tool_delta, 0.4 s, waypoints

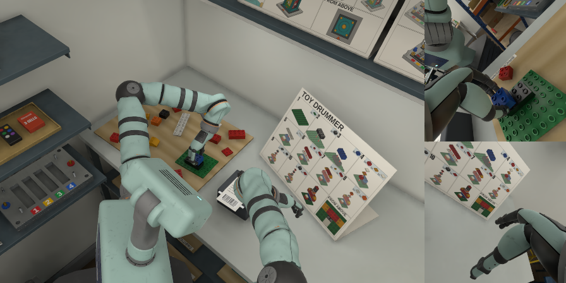R 195 955 621, 0 100 0, 98 0 22, 81, tips 13 -10 103, 18 89 104, 3 90 105. L -42 1078 940, 0 100 0, 59 0 81, 26, tips 13 -20 104, 17 -59 105, 3 -59 105. Base. Camera 1140, 1 73 69, 100 -1 0

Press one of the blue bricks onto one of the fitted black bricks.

R500500500 L500500509500500500485t502478493i500514496m501507498 B500500500
